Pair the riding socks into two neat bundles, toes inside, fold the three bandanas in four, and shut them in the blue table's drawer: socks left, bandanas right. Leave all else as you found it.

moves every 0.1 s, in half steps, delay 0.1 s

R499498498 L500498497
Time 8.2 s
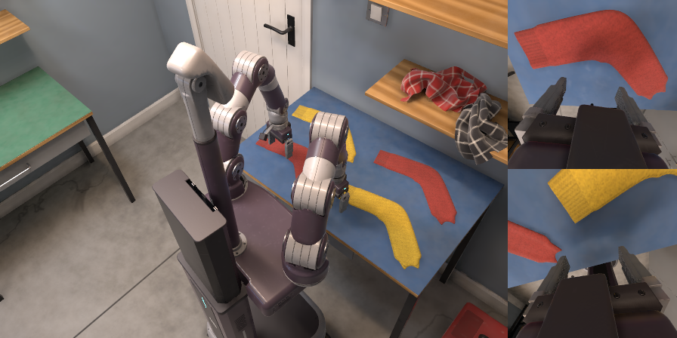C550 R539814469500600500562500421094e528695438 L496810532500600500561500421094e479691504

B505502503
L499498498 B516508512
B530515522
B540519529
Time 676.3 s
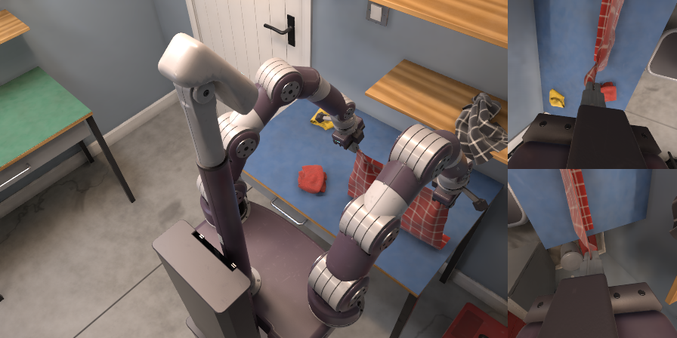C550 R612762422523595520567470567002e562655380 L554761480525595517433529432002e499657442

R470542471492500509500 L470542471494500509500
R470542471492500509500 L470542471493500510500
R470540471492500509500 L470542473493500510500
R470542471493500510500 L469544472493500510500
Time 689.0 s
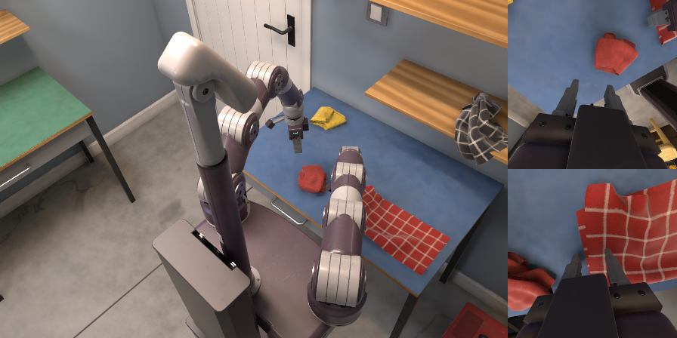C550 R556828480506600499571495429046e541730425 L512792519507600500499500400050e489682477

hold
hold
R501498496 L501496496
hold
R501496496
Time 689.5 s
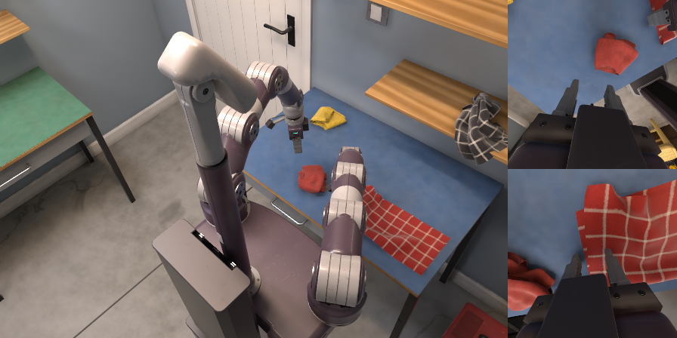C550 R557828480506600499571495429046e542730425 L512792519507600500499500400050e489682477

hold
hold
hold
R499500496
R500502497
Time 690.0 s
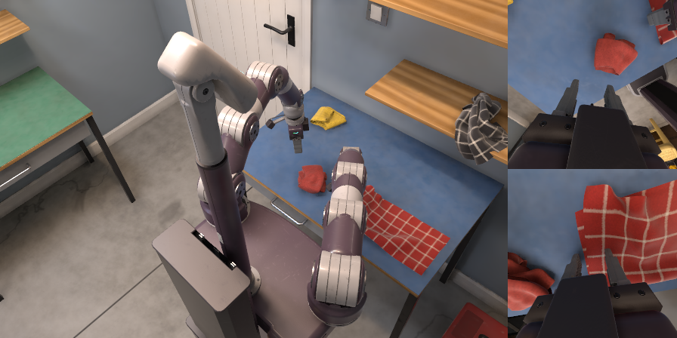C550 R557828480506600499571495429046e542729425 L512792519507600500499500400050e489682477

R500504497
R500504497
R501504496
R501504496
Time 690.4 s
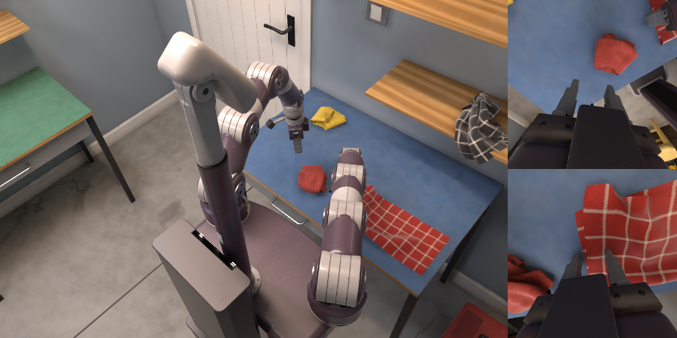C550 R557829480506600499571495429046e542731425 L512792519507600500499500400050e489682477

R500506497
hold
R501504496
hold
